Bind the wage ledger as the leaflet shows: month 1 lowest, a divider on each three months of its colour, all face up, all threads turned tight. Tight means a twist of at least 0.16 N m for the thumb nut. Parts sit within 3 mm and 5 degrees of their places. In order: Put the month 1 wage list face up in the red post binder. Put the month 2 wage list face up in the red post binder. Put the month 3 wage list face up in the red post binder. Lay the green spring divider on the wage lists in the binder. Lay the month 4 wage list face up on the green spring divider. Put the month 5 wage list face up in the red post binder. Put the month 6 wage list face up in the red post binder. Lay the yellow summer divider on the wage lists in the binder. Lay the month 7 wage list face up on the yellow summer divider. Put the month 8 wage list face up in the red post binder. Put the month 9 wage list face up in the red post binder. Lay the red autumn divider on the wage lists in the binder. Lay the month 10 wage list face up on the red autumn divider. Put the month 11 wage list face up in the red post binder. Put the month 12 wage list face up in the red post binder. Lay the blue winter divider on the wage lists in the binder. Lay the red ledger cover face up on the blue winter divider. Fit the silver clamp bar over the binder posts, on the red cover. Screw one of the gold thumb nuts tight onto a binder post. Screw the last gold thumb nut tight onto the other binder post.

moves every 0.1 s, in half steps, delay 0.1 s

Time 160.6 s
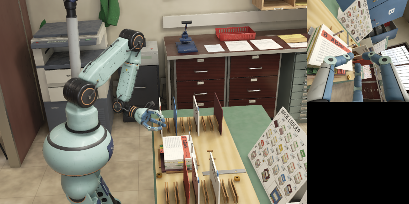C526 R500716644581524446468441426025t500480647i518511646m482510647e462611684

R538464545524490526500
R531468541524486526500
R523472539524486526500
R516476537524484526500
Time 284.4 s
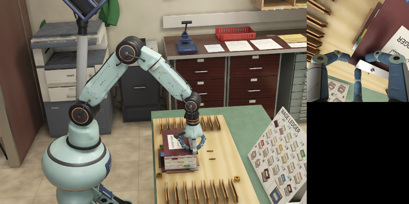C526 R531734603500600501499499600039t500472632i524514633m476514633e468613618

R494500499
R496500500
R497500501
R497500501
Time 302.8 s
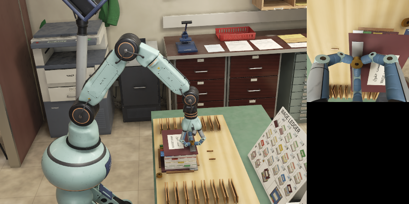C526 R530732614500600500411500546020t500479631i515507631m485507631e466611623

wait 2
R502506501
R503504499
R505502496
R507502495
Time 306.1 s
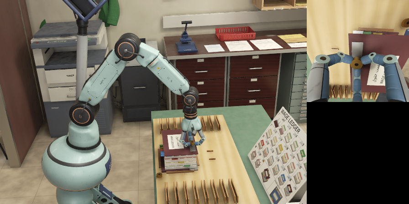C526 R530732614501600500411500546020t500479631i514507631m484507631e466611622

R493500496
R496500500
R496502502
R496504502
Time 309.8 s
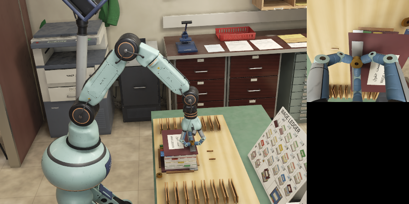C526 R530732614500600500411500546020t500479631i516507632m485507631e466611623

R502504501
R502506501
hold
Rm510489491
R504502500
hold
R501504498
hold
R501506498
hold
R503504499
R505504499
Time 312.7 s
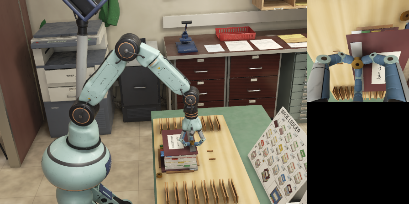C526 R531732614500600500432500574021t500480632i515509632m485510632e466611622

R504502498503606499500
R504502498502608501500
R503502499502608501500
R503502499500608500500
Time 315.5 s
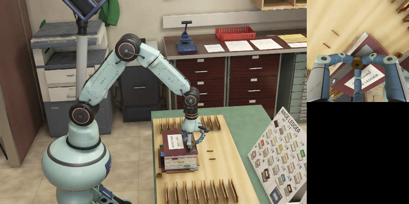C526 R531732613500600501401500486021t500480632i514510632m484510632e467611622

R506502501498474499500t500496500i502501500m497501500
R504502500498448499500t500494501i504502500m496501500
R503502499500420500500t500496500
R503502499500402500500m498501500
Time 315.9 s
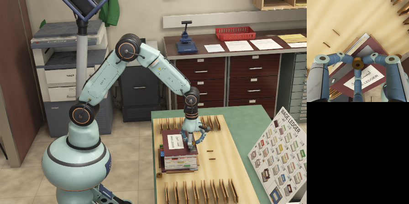C526 R531732613500600501412500453030t500475632i518512633m480511633e467612622

R500500500498394499500i503501500m498501500
R500498500498392499500
R500498500498390499500
R500500500500390500500t500500501i501500500
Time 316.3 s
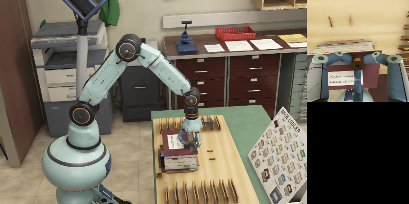C526 R531732613500600500473500404033t500475632i521513633m478512633e467612622

R500500500500392500500
R500500500498392499500
R500500500498394499500i501500500
R500500500498392499500
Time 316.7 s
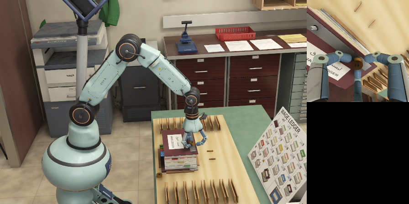C526 R531732613500600500542500409033t500475633i521513633m478512633e467612622

R500500500500392500500
R500500500499392502500
R500502500497392501500
R500502500498392499500
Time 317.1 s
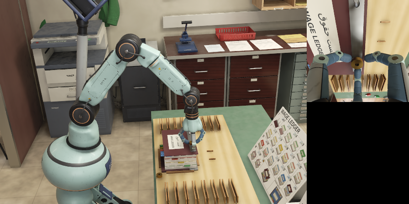C526 R531732613500600500595500469034t500475633i522513633m478512633e467612622

R500500500500392500500
R500498500500392500500
R500500500498392499500
R500500500498392499500
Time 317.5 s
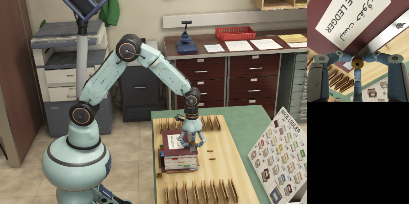C526 R531732613500600501588500547034t500475633i522513633m478512633e467612622

R500500500498392499500
R500500500498392499500
R500500500498392499500
R500500500497392501500
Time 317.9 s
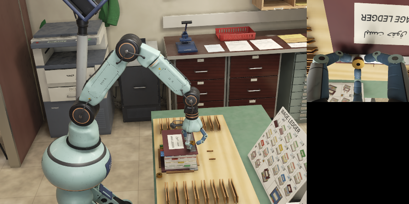C526 R531732613501600501525499597034t500475633i522513633m478512633e467612622

R500500500497392501500
R500500500500392500500
R500500500500394500500
R500500500498396499500t500505500i496497500m504498500
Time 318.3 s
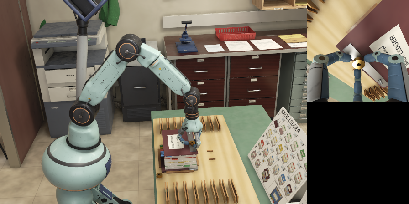C526 R531732613500600501447499585034t500475633i522513633m478512633e467612622

R500500500498412499500
R500500500500434500500t500505500i496497500m504498500
R500500500500466500500t500503500i499500500m504498500
R500500500500492500500t500503500m504498500
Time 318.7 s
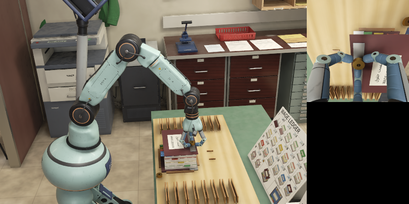C526 R531732613500600501409500542026t500480633i519511633m482510633e467612622

Rt500499500i498499499m502499499
Rt500501498i494496496m505497496
Rt500504496i490494494m508495494
Rt500506496i489494493m510495493
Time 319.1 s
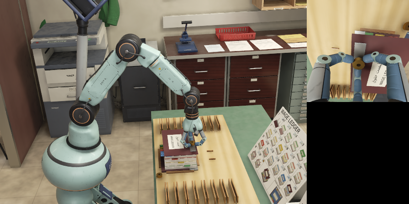C526 R531732614500600501409500541023t500481632i518510632m483509632e467612622

R501500498500504500500t500502498i493497496m507497496
R501498498500524500500
R500498500500548500500t500502499
R500498500500576500500i492496495m508496495
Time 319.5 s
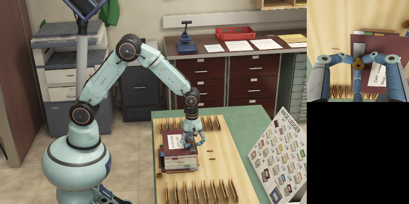C526 R531732613500600500415500552022t500481631i517509632m483509632e467612622

R503498499501596498500i493497496m507496496
R503498499501606498500
R500498500502610501500i491497495m508496495
R502498501502608501500t500504498i490497495m509495495
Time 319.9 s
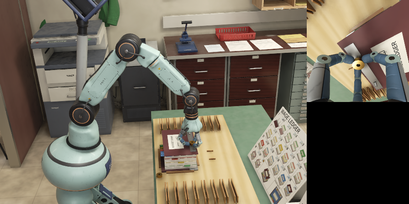C526 R531732613501600500470500595022t500482631i518509632m483509632e467612622

R503498499502608501500i489497494m509495494
R502498501502610501500
R502498501502608501500
R503498499503608499500
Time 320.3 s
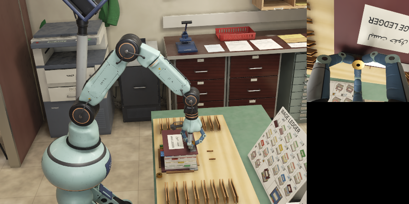C526 R531732613500600500549500587022t500481631i518509632m484509632e467612622

R503498499501610498500
R503498499500610500500
R503498499502610501500
R503498499503608499500
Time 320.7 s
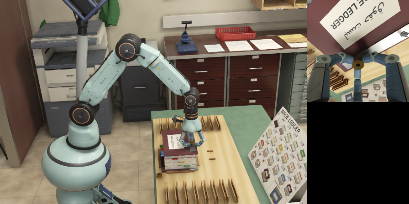C526 R531732614500600500597500524022t500481631i518509632m484508632e467612622

R503498499503608499500
R503498499502610501500
R503498499502610501500
R503498499501608498500
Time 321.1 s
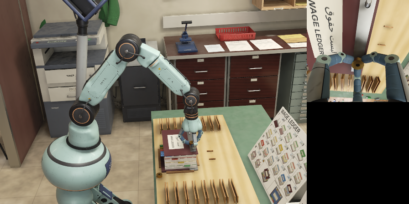C526 R531732614500600500578500438021t500481632i517508632m483508632e467612622

R501498498501608498500
R501498498502608501500
R503498499502608501500
R503498499500608500500
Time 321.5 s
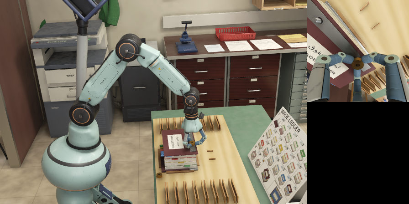C526 R531732614500600500518500402021t500481632i517508632m483508632e467612622

R501498498501610498500
R501498498503608499500
R501498498502608501500
R503498499500608500500
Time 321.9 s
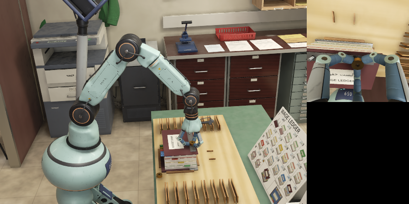C526 R531732613500600501441501419021t500481631i516509632m483508632e467612622

R502498501500604500500
R500498500502586501500i491497495
R501498498502564501500t500503498i493497496m508497496
R501498498500534500500t500501500i498499499m503499499
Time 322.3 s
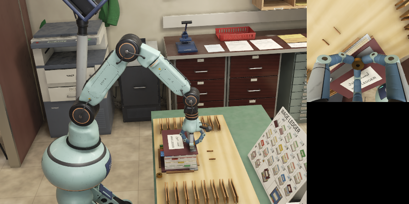C526 R531733613500600501402500482022t500482631i516509632m482509632e467612622

R500498500498506499500t500499500i501500500m499500500
R500498500498474499500t500497500i503502500m497501500
R500500500500448500500t500495500i503502499m496502499
R500500500500422500500
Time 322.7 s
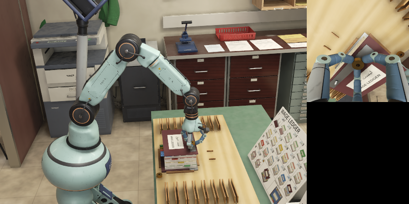C526 R531732613501600500404501473026t500480632i518510632m480509633e467612622

R500500500500402500500i502501500
R500500500498394499500m500501500
R500502500498392499500t500499501i502501501m500501501
R500500500497392501500m500501501
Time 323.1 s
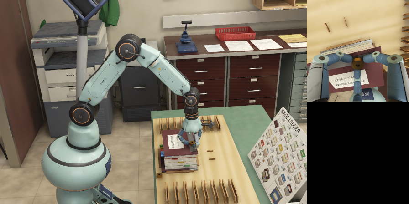C526 R531732613501600500447501415032t500476632i520512632m478511632e467612622

R500500500497392501500
R500500500500392500500m500501500
R500500500500392500500
R500500500498394499500
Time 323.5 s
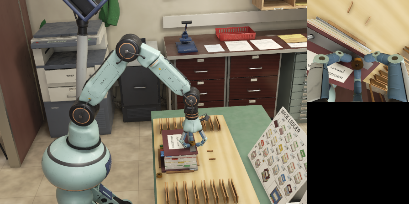C526 R531732613500600500524500403033t500475633i522512632m478512633e467612622

R500500500498390499500
R500500500498392499500
R500500500500394500500
R500500500499392502500
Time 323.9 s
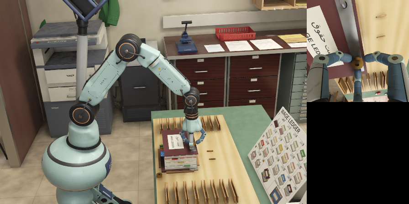C526 R531732613501600500587499451034t500475633i522512632m478513633e467612622

R500500500497392501500
R500500500498392499500
R500500500498392499500
R500500500498392499500
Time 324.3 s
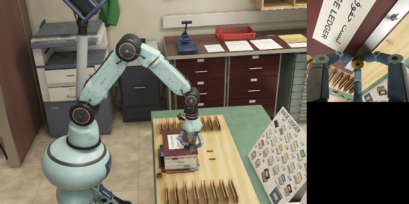C526 R531732613500600500595499530034t500475633i522512632m478513633e467612622

R500500500498392499500
R500500500497392501500
R500500500497392501500
R500500500500394500500
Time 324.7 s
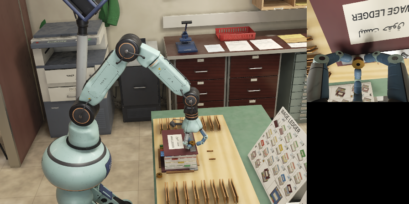C526 R531732613500600500544500590034t500475633i522512632m478513633e467612622

R500500500500392500500
R500500500498392499500
R500500500498390499500
R500500500498392499500
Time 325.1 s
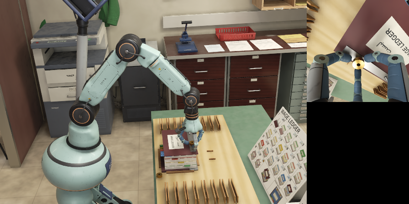C526 R531732613500600501465500594034t500475633i522512632m478513633e467612622

R500500500498394499500t500505500i496498500m504498500
R500500500498412499500
R500500500498434499500t500505500i496498500m504498500
R500500500500468500500t500503500i496497500m504497500
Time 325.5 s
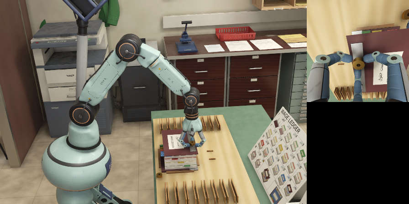C526 R531732613501600501412500548027t500480633i519511633m481511633e467612622

Rt500501500i499499500m502499500
Rt500501498i496498497m504498497
Rt500503497i493496495m507496495
Rt500506495i490494493m510495493
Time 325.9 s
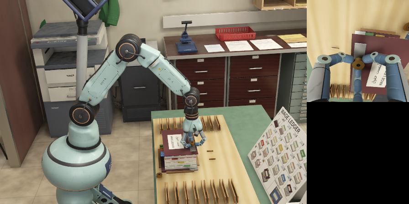C526 R531733613500600501408500540022t500481632i517510632m483509632e467612622

Ri491495494m509495494
Rt500505497
Rt500504498m508496495
R500496500i492495495
hold
R501496498
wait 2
R500496500500524500500
R501496498500550500500
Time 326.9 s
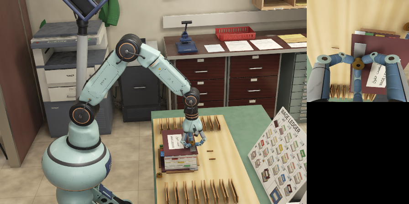C526 R531732613500600501409500542022t500481632i517509632m483509632e467612622

R501496498500576500500
R500496500500598500500i491496495m508495495
R500496500502606501500
R500496500502608501500
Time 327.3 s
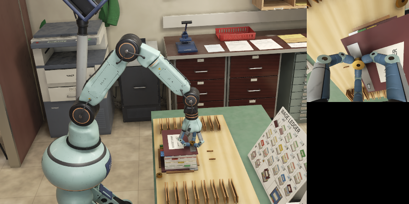C526 R531732613500600500459500591022t500482632i517508632m484510632e467612622

R503496499502610501500i490497494
R502496501503608499500
R502496501501608498500m507494495
R503498499502608501500
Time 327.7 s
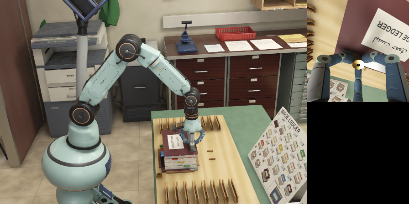C526 R531732613501600500530500596022t500481632i517508632m484510632e467612622

R503498499502610501500
R503496499502610501500
R503496499501610498500
R503498499501608498500
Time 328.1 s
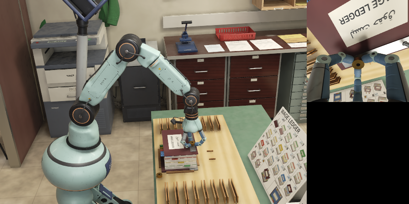C526 R531732613500600500590500544022t500481632i517508632m484509632e467612622

R503496499503610499500
R503496499502608501500
R503498499502608501500
R503498499503608499500
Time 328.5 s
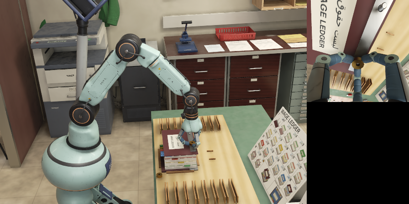C526 R531732613500600500594500465022t500480632i517508632m484508632e467612622

R503496499501610498500
R501496498500610500500
R501498498502610501500
R503498499503608499500
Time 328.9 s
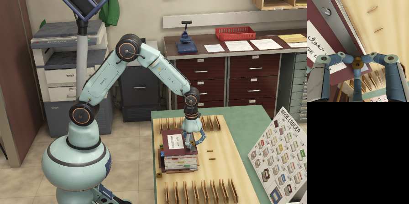C526 R531732614500600500537500407022t500480632i516508632m483508632e467612622

R503498499501608498500
R501498498500608500500
R501498498502608501500
R501498498502608501500
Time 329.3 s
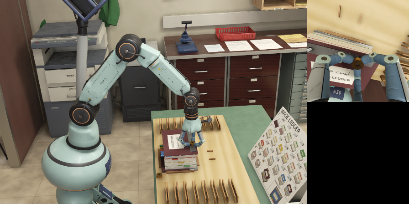C526 R531733613500600500459500409022t500480632i516508632m483508632e467612622

R501496498500610500500
R501498498500604500500
R503498499501588498500
R501498498501566498500t500504498i494498497m507496496
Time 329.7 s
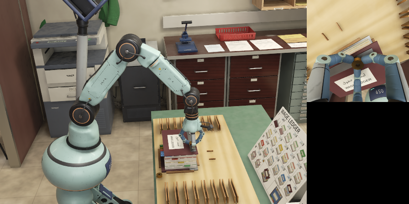C526 R531733613500600500406500465021t500481632i516509632m483509632e467612622

R501498498500534500500t500501500i498499499m502498499
R500498500500504500500t500498500i501500500m499500500
R500498500500474500500t500496500i503501500m498501500
R500498500499448502500t500495500i504502499m497502499
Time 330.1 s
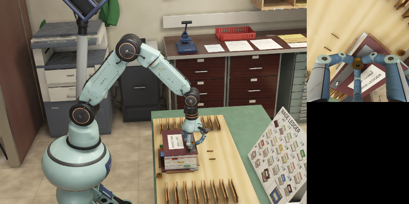C526 R531732613501600500401501483024t500480632i517509632m481510633e467611622

R500500500499420502500
R500502500500402500500
R500500500498394499500m499500500
R500500500498390499500i501501501m499501501
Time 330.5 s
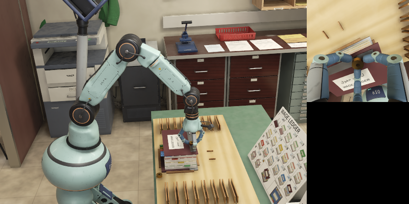C526 R531732613500600500430500429031t500476632i520511631m479511632e467612622

R500500500500392500500i501501501
R500500500499392502500
R500500500498394499500m500501500
R500500500498392499500
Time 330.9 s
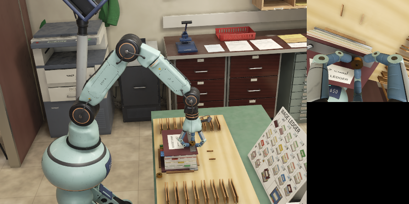C526 R531732613500600500504500400033t500475632i521512632m478512633e467612622

R500500500498392499500
R500500500500392500500
R500500500499392502500
R500500500497392501500
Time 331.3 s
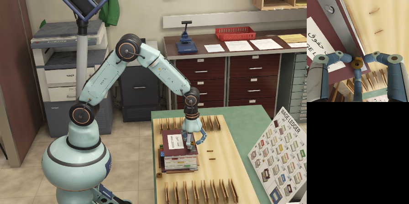C526 R531732613500600501576500435033t500475632i521512632m478513633e467612622

R500500500498392499500
R500500500500394500500
R500500500500392500500
R500500500498392499500
